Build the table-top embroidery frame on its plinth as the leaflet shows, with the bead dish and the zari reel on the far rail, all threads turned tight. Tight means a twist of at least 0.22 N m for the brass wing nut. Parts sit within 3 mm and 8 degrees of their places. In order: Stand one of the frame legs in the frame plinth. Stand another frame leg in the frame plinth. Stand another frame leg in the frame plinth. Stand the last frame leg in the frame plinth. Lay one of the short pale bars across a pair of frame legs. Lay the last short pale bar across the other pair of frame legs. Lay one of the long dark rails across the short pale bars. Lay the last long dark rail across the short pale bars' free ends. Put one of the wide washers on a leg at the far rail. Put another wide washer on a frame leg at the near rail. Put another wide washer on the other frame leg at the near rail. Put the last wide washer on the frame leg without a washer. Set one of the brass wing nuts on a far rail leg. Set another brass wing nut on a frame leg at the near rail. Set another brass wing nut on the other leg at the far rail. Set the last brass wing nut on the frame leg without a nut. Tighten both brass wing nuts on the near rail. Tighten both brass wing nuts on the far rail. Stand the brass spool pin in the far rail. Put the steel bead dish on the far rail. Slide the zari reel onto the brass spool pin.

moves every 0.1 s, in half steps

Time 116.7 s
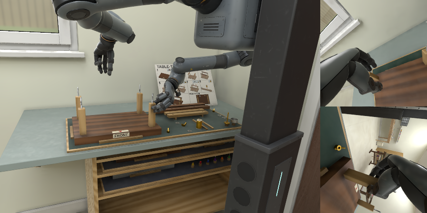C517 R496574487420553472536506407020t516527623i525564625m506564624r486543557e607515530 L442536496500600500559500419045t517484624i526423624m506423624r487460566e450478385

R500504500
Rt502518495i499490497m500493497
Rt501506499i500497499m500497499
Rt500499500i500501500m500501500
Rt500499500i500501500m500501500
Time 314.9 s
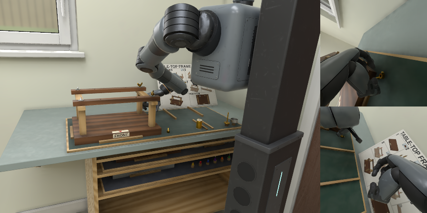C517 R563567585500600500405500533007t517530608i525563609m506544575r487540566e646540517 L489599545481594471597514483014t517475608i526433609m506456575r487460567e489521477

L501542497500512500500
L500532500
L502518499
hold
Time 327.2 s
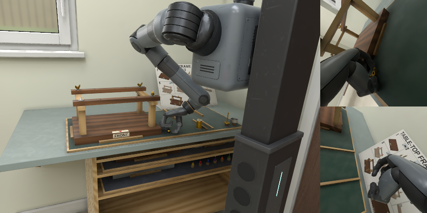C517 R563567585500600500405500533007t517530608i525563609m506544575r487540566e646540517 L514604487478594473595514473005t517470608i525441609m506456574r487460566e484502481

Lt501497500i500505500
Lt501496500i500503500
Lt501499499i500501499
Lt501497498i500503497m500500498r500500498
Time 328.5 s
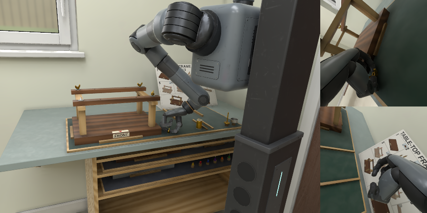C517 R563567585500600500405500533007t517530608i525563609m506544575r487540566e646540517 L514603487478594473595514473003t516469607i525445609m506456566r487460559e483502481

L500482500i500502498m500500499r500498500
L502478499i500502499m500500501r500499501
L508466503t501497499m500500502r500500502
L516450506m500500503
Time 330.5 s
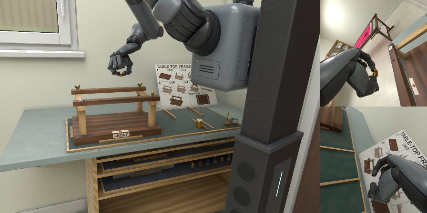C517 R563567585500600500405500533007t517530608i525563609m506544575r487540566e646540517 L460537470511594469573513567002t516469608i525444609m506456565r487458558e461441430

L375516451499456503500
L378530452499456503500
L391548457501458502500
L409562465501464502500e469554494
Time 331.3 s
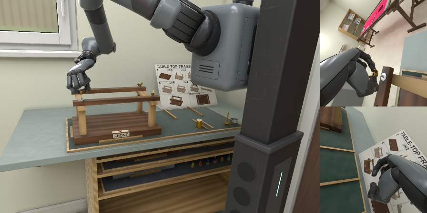C517 R563567585500600500405500533007t517530608i525563609m506544575r487540566e646540517 L427554458524594477537513592002t516469608i525444609m506456565r487458558e449458423

L499500498t502496499i500504498
Lt502497499i500503498m500500501r500501501
Lt501497499m500500502
Lr500501502
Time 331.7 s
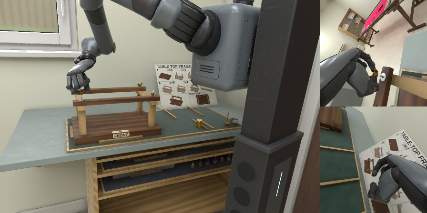C517 R563567585500600500405500533007t517530608i525563609m506544575r487540566e646540517 L427554457523595477537513592003t517469608i525444609m506456566r487458559e449458423

L500506500500502500500m500500502
L500514500499502498500
L500518500498502496500
L498518501
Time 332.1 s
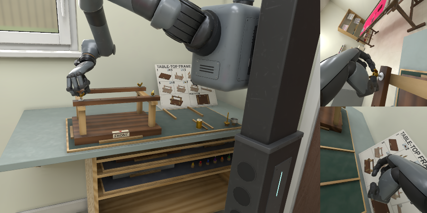C517 R563567585500600500405500533007t517530608i525563609m506544575r487540566e646540517 L427556457524594477538513592003t516469608i525444609m506456568r487459560e449459424

L498514501
hold
L501502497
hold
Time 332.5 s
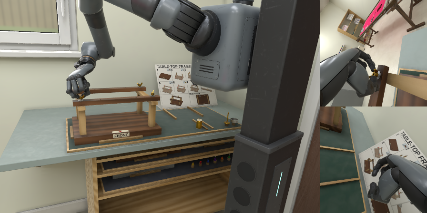C517 R563567585500600500405500533007t517530608i525563609m506544575r487540566e646540517 L427558458524594476538513592003t516469608i525444609m506456568r487459560e448460425

hold
L500500500
hold
L500502500
L500504500
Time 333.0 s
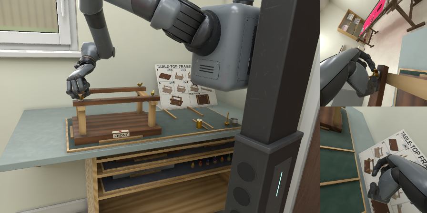C517 R563567585500600500405500533007t517530608i525563609m506544575r487540566e646540517 L427558458524594476538513592003t516469608i525444609m506456568r487459560e448460425

L500504500
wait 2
Lt501498499i500502499
Lt500499500i500501500
Lt500501500i500499500
Lt500501500
Lt500502500i500498500
Lt500503500i500497500
Lt500503500i500497500
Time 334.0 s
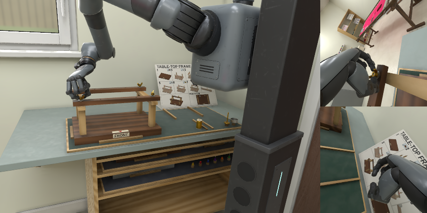C517 R563567585500600500405500533007t517530608i525563609m506544575r487540566e646540517 L427559458524594476538513592007t516472608i525442609m506456568r487459560e448461425

Lt501501500i501496500m500500501r500500501
Lt501498500m500500504r500501504
Lt501497500m500500505r500501505
Li500499500m500500504
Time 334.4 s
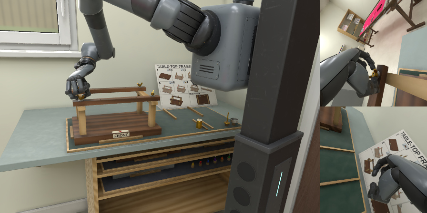C517 R563567585500600500405500533007t517530608i525563609m506544575r487540566e646540517 L427559458524594476538513592008t517472608i525438609m506456572r487460564e448461425

Lm500500503r500500502
hold
L500496500t500499500
L500476500t500498499
L499458498
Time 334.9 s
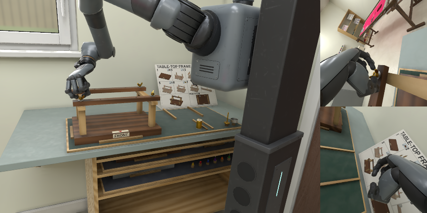C517 R563567585500600500405500533007t517530608i525563609m506544575r487540566e646540517 L427557458524594476538513592007t517470608i525438609m506456575r487460566e448460424

L501468497
Lt501500500
Lt500501500r500500501
hold
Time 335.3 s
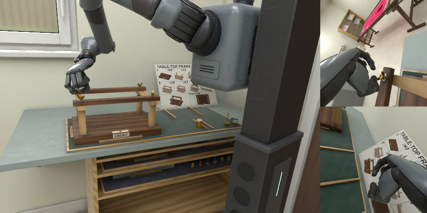C517 R563567585500600500405500533007t517530608i525563609m506544575r487540566e646540517 L427553457524594477538513592006t517470607i525438609m506456575r487460566e449458422

hold
hold
R502496499 L500496500
R500486500e498486501 L500484500e502482504
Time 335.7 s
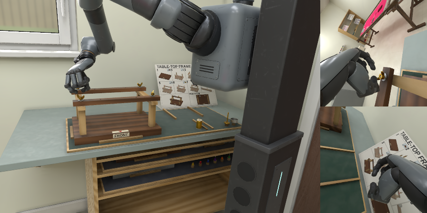C517 R563567585500600500405500533007t517530608i525563609m506544575r487540566e646540517 L427553457524594476538513592007t517470607i525438609m506456575r487460567e449458422

R500470500e498470501 L500470500e502466504
R500456500e498458501 L500458500e500458500
R502448499e501454502 L502448499e500454496
R499446498e500454504 L502446499e502452495
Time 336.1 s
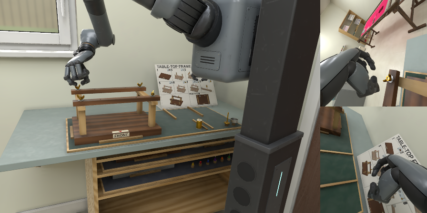C517 R563559585500600500405500533007t517530608i525563609m506544575r487540566e646532517 L427545458524594476538513592007t517470607i525438609m506456575r487460567e449450422

R500452500e499456503 L500454500e501456497
R500460500e500458500 L500460500e500458500
R500462500e500460500 L500460500e500460500
R500460500e500460500 L500460500e500460500
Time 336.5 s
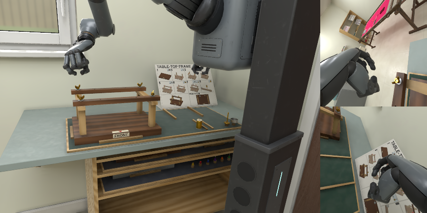C517 R563548585500600500405500533007t517530608i525563609m506544575r487540566e646523517 L427534458524594476538513592007t517470607i525438609m506456575r487460567e449441422

R500458500e498458501 L500460500e500458500
R500460500e500458500 L499462498e499458503
R500468500e499460498 L500468500e500462504
R500482500e498472496 L500480500e498474505
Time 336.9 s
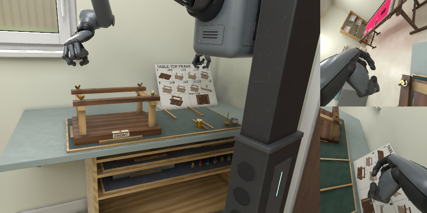C517 R563540585500600500405500533007t517530608i525563609m506544575r487540566e646514517 L427526457524594477538513592007t517470607i525438609m506456575r487460567e449432423

Le499490503
hold
hold
hold
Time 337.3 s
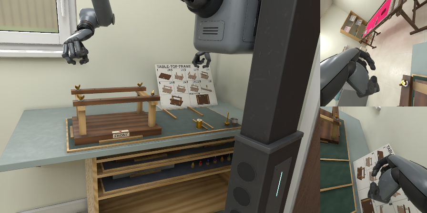C517 R563540585500600500405500533007t517530608i525563609m506544575r487540566e646513517 L427525458524594476538513592007t517470607i525438609m506456575r487460567e449431423

hold
hold
L503500501500500496500
L505504502502504490500
L508506503505506487500
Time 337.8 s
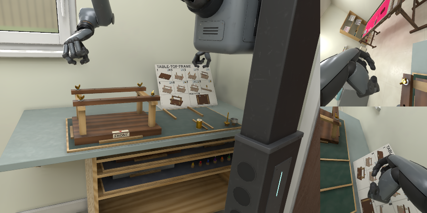C517 R563539585500600500405500533007t517530608i525563609m506544575r487540566e646513517 L427526458527593477539511591007t517470607i525438609m506456575r487460567e449431423

L513508505507510482500
L518508506509512475500
L522510506511516469500
L525510509513518464500
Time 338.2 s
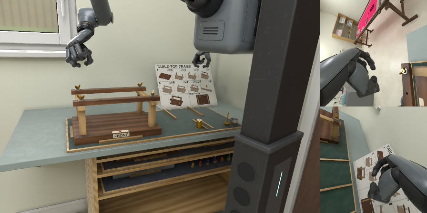C517 R563539585500600500405500533007t517530608i525563609m506544575r487540566e646513517 L431527459539590479547500588007t517470607i525438609m506456575r487460567e448432420

L526508511516522461500
L528506510520524459500
L531506511523528456500
L531502511526530454500e493520473
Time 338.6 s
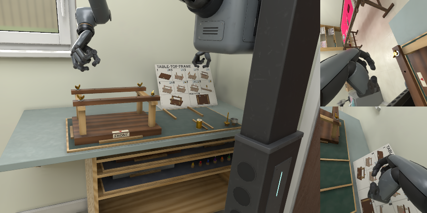C517 R563539585500600500405500533007t517530608i525563609m506544575r487540566e646513517 L438528462563575481559470575007t517470607i525438609m506456575r487460567e447435417

L529498512530532453500e493520468
L526494511534536453500e495518467
L524490510539540453500e497516467
L523486508542542456500e498518464
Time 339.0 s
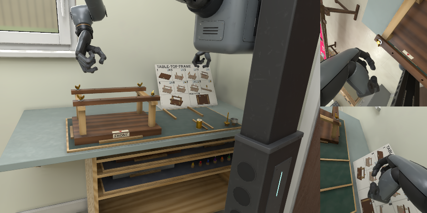C517 R563539585500600500405500533007t517530608i525563609m506544575r487540566e646513517 L445527464580555477559434546007t517470607i525438609m506456575r487460567e446439410

L518482507547544458500
L514478503550544459500
L509476501552546465500
L504474498555548470500
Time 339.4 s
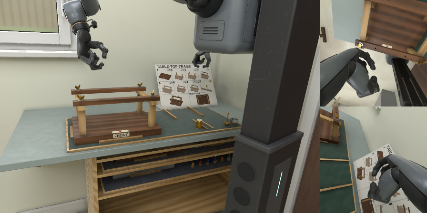C517 R563539585500600500405500533007t517530608i525563609m506544575r487540566e646513517 L448522464584542466544410499007t517470607i525438609m506456575r487460567e446441402

L498474496558548473500e507510460
L493474494561548479500e507514460
L488474492559548486500e510510461
L485472491559548490500e511502465
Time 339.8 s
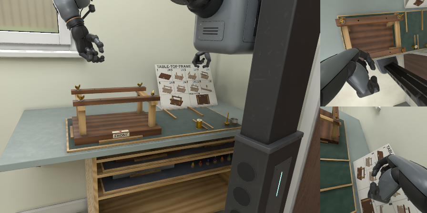C517 R563540585500600500405500533007t517530608i525563609m506544575r487540566e646513517 L447517463578545456524415454007t517470607i525438609m506456575r487460567e448443393

L483472490559548495500e513502464
L480474489559546501500e515500463
L478476490557544506500e516500465
L476476489554544510500
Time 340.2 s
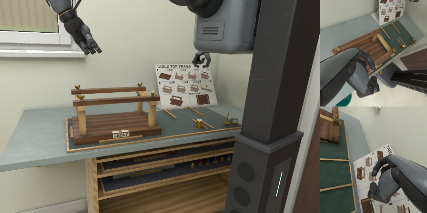C517 R563539585500600500405500533007t517530608i525563609m506544575r487540566e646513517 L442511461560567456497448415007t517470607i525438609m506456575r487460567e451443386

L474476489551542513500
L473476492548540517500
L474478494545536520500
L475478493542534521500
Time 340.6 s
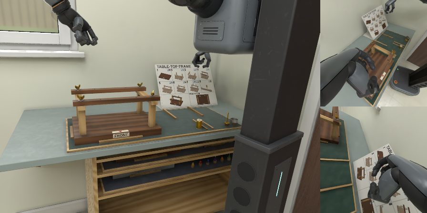C517 R563539585500600500405500533007t517530608i525563609m506544575r487540566e646513517 L435507460539587470474479406007t517470607i525438609m506456575r487460567e455442380

L475478493537532521500
L476478495533530521500
L477478497528526521500
L480480498526524520500
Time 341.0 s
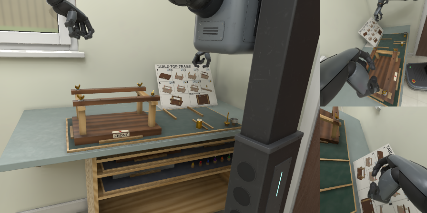C517 R563539585500600500405500533007t517530608i525563609m506544575r487540566e646513517 L429502459519597487455497411007t517470607i525438609m506456575r487460567e458440376

L484482498522520517500
L486484497518516516500
L488488498514514513500e508492494
L491490499511512511500e507490497
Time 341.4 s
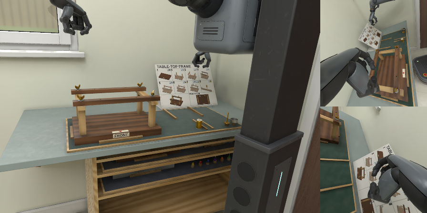C517 R563539585500600500405500533007t517530608i525563609m506544575r487540566e646513517 L426499459505600500444503417007t517470607i525438609m506456575r487460567e460439373

L496494500507508506500
R500500500 L496496502504504505500
L498498501
hold
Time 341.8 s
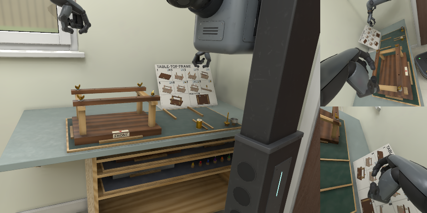C517 R563539585500600500405500533007t517530608i525563609m506544575r487540566e646513517 L425498459502600503441503420007t517470607i525438609m506456575r487460567e461439373

hold
R492486486500488500500 L502526499
R479476470500472500500 L502556499
R463474448500456500500 L500586500
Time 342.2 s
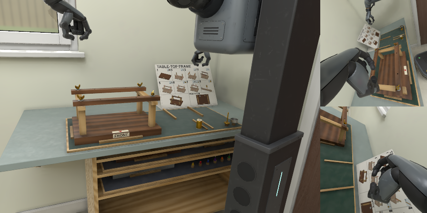C517 R560536581500600500402500519007t517530608i525563609m506544575r487540566e646512518 L425506459502600503441503420007t517470607i525438609m506456575r487460567e460439374

R449480430498444501500 L498606501
R439484417498436501500 L499618503
R432488407498432501500 L499620503
R433494403499432503500 L501620502502500499500
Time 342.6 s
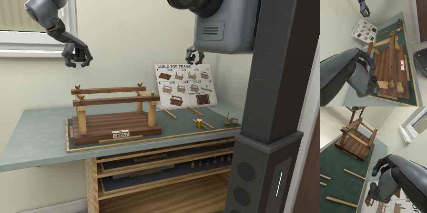C517 R547533562499600500404499472007t517530608i525563609m506544575r487540566e641511524 L425531460502600503441504419007t517470607i525438609m506456575r487460567e455444378

R432498401499432503500 L503616501
R429500398498432501500 L502602499
R427502399498432501500 L499580498
R429504398498432501500e415512525 L499544498
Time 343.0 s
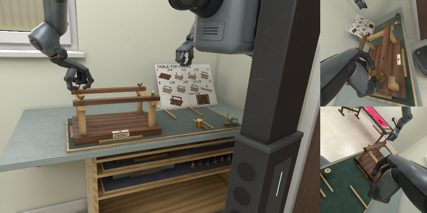C517 R532534541499600499429499429007t517530608i525563609m506544575r487540566e628512531 L425551460503600504441505419007t517470607i525438609m506456575r487460567e450453384

R429508398498434501500 L502514499
R429510398498432501500
R431512399498432501500
R429514400498434501500
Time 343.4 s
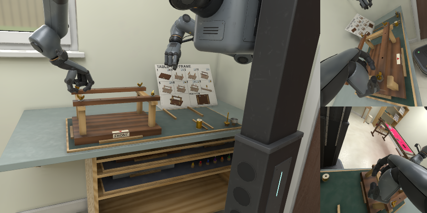C517 R516536519500600498473498404007t517530608i525563609m506544575r487540566e607513535 L425552460503600504441505419007t517470607i525438609m506456575r487460567e449453385

R427518400499434503500e389480510
R430522401498434501500e384472503
R434526404498434501500e381460496
R438534409498434501500e382464478
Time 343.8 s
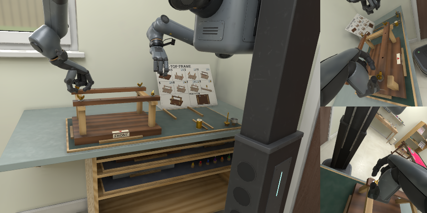C517 R502542498501600497523497403007t517530608i525563609m506544575r487540566e581507535 L425552460503600504441505419007t517470607i525438609m506456575r487460567e449453385

R443544416498436501500e388464465
R457552434498448501500e408464467
R472552460499464503500e439464478
R488534481499482503500e469478489
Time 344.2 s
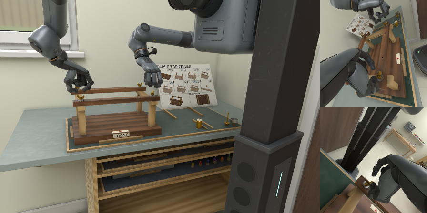C517 R493553485502600497555496416007t517530608i525563609m506544575r487540566e561499528 L424552460503600504441505419007t517470607i525438609m506456575r487460567e449453385

hold
hold
hold
hold
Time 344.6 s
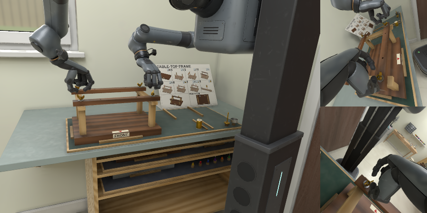C517 R493553485502600497555496416007t517530608i525563609m506544575r487540566e560498528 L425552460503600504441505419007t517470607i525438609m506456575r487460567e449453385

hold
Le501512493
Le505518485
hold
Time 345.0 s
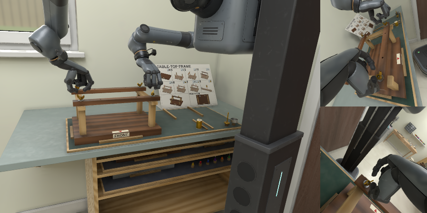C517 R493553485502600497555496416007t517530608i525563609m506544575r487540566e560499528 L425552460503600504441505419007t517470607i525438609m506456575r487460567e450455383

Le503516488
L501500502e505524485
Le505526485
Le503524488
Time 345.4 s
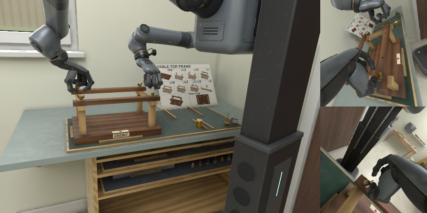C517 R493553485502600497555496416007t517530608i525563609m506544575r487540566e560499528 L425552460503600504441505419007t517470607i525438609m506456575r487460567e451459381

Le503524488
Le506528484
Le506534482
Re500504500 Le510536483
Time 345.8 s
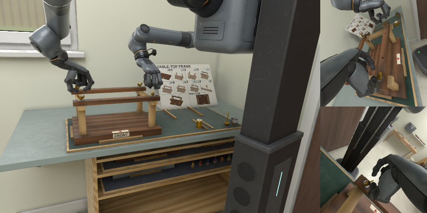C517 R493553485502600497555496416007t517530608i525563609m506544575r487540566e560498528 L425552460503600504441505419007t517470607i525438609m506456575r487460567e452465377

L501500502e512544482
Le513550484
Le515554485
Le520564485
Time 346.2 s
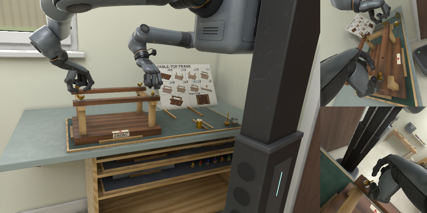C517 R493553485502600497555496416007t517530608i525563609m506544575r487540566e560499528 L425552460503600504441505419007t517470607i525438609m506456575r487460567e455476374

L503500501e520568491
Le524570494
Le526572500
Le528578510
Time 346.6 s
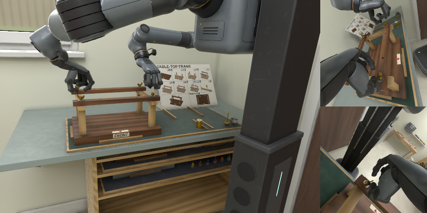C517 R493553485502600497555496416007t517530608i525563609m506544575r487540566e560499528 L425552460503600504441505419007t517470607i525438609m506456575r487460567e460491372

L501500502e531580517
R500510500 L501510502e526568521
R502532499500502500500e498500501 L501530502500504500500e515544520
R503542501500520500500e515508509 L501540502500510500500
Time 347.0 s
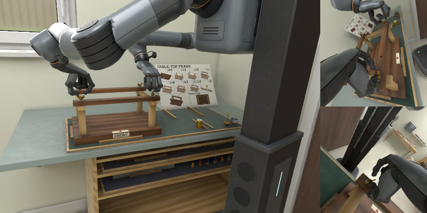C517 R493557485502600497553496415007t517530608i525563609m506544575r487540566e560499528 L425556460503600504440505420007t517470607i525438609m506456575r487460567e465504376

R500526504500564500500e555524527 L501524502498518501500
R500508504500602500500 L503506501498524501500
R502498506501616502500 L503498503501528502500
R502498506501618502500 L504498500500528500500
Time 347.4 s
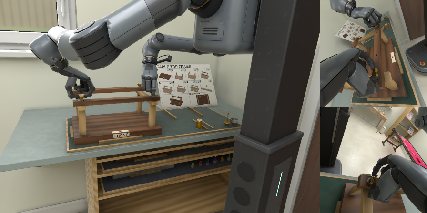C517 R493559486500600497483497401007t517530608i525563609m506544575r487540566e576505535 L425558461503600503426504433007t517471607i525438609m506456575r487460567e463505380

R502498504499620503500 L502498499500528500500
R501498502499618503500t501500499 L499500498500528500500t500499500
R501498502499616503500e589566458 L500500500500528500500
R503498501499614503500i500499499 L501498502500526500500
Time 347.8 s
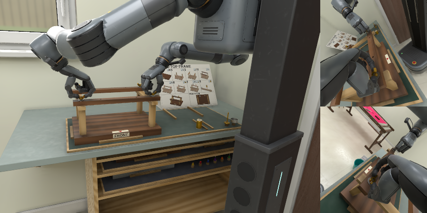C517 R493559487498600498414497449007t517530607i525563609m506544575r487540566e597515533 L425558460503600503414504449007t517470607i525438609m506456575r487460567e460504385

R504496500501616502500 L502500499500526500500
R504496500501618502500 L502500499500528500500t500499500
R502496499503620503500 L502500499500528500500
R502498499503622501500 L500500500500528500500
